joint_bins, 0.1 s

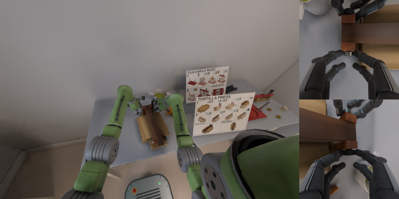R joints 9 -20 70 58 55 -93 10, 603 -172 92, 52 36 -77, 82 5 58, 23, tips 18 -19 147, 18 21 147, -18 18 146, -18 -17 146. L joints -19 9 68 25 49 -108 58, 591 -43 93, 13 -30 -95, -99 -7 -11, 22, tips 18 17 147, 18 -21 147, -18 -16 147, -18 17 146. Torso joints 734. Base. Camera 111 -18 730, 66 -15 -74, -22 -98 0

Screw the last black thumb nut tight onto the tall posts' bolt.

125 158 127 92 137 99 152 10 128 138 122 128 113 119 128 113 118 128 142 118 120 100 130 158 98 160 115 6 128 118 122 128 142 117 128 141 118 128 115 118 128 128 128 128
